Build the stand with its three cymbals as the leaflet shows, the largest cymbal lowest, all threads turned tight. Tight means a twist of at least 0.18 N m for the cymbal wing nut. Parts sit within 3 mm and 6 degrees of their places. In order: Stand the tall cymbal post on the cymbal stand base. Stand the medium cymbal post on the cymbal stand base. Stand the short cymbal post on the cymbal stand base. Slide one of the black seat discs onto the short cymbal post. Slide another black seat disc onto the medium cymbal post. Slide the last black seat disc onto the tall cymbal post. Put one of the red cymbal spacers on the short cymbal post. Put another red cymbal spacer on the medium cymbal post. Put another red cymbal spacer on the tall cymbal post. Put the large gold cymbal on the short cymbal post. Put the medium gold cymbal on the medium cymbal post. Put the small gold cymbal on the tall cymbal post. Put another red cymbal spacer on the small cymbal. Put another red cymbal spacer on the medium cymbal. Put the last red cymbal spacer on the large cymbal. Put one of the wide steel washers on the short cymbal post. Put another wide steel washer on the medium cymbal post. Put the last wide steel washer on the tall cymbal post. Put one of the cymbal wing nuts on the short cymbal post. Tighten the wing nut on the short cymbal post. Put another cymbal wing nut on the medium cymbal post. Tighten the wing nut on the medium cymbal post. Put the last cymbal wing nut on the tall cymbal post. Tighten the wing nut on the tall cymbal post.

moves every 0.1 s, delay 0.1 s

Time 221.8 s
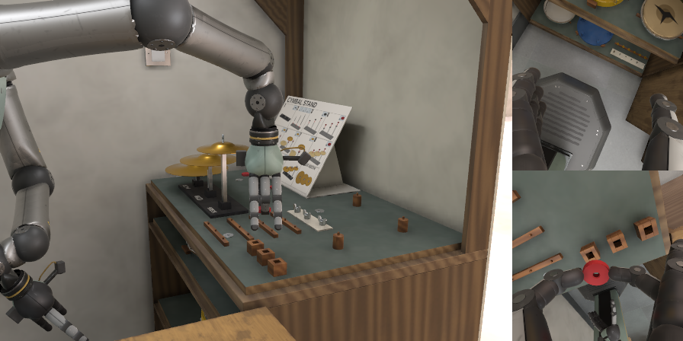C514 R504584502500600500505500400026t500475629i523589640m500519630r477589640e465489446 L393652496543583536571494429126t500576645i523426647m500426647r477426647e357584553

R500500504499500500500 B525525512
B533532516
R499500502 B539539520
B543543522
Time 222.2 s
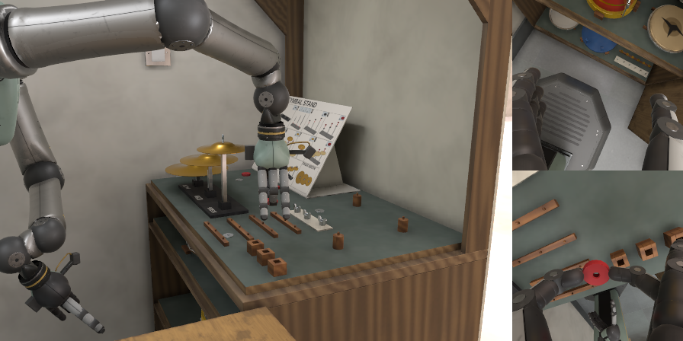C514 R510584524500600500509500400026t500475629i523589640m500519630r477589640e473489470 L399652514542583537573494432126t500576645i523426647m500426647r477426647e361584572

B546546523
B546546523
B545545523
B542542522
